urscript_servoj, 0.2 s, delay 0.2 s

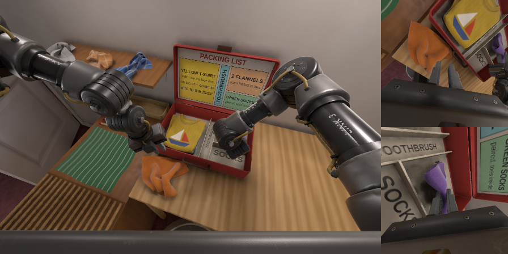R joints 89 6 -137 109 -78 -55 -43, 547 -208 81, 70 -23 -68, 64 -22 73, 12. L joints 106 24 -116 133 -55 -12 31, 405 116 196, 12 -23 -97, 27 -93 26, 19. Torso joints 748. Base. Head 0 52. Camera 126 1 687, 62 0 -79, 0 -100 0
servoj([1.5506, 0.0979, -2.3950, 1.9110, -1.3682, -0.9557, -0.7451]) # right
rq_move(228) # right
servoj([1.8466, 0.4203, -2.0176, 2.3298, -0.9644, -0.2171, 0.5364]) # left
rq_move(212) # left
set_torso([0.748])
set_base([0.000, 0.000, 0.0000])
set_head([0.0021, 0.9062])

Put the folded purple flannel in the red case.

servoj([1.5086, 0.0803, -2.4162, 1.8718, -1.3565, -0.9805, -0.7412]) # right
rq_move(239) # right
servoj([1.8500, 0.4199, -2.0160, 2.3310, -0.9653, -0.2136, 0.5389]) # left
set_torso([0.747])
set_base([0.000, 0.000, 0.0003])
